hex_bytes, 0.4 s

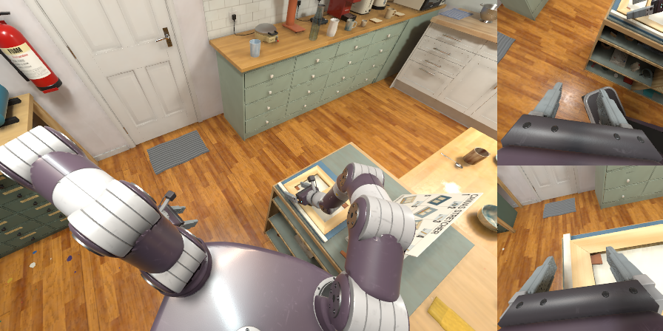R 230 862 480, -41 64 65, 85 0 53, 94. L -230 713 281, 39 82 42, 73 1 -68, 66. Base. Camera 925, 0 81 59, 100 0 0

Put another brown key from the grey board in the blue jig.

80A80D73D8008008000008008008008008008004D4800800800
